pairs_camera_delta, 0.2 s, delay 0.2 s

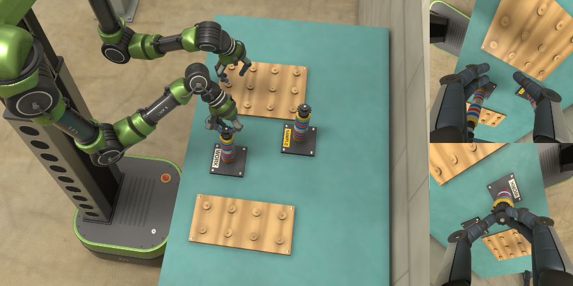R 38 -45 1610, 11 51 85, -87 -36 33, 16, tips 0 -18 145, 12 15 146, -12 16 146. L 64 -235 1734, 6 48 87, 96 -26 7, 40, tips 0 29 146, 12 -28 147, -12 -28 146. Base. Camera 1604, -6 -48 -87

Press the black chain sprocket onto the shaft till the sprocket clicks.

R: position x=-7 y=+0 z=-28 rotation rx=-0.2 ry=+0.2 rz=+0.2 grip=+31 thumb thumb_x=+0 thumb_y=-18 thumb_z=+0 index index_x=+0 index_y=+20 index_z=+0 middle middle_x=+0 middle_y=+22 middle_z=+0 | L: position x=+1 y=+0 z=+0 thumb thumb_x=+0 thumb_y=+0 thumb_z=+0 index index_x=+0 index_y=+0 index_z=+0 middle middle_x=+0 middle_y=+0 middle_z=+0 | base forward=+0 left=+0 turn_left=+0.0
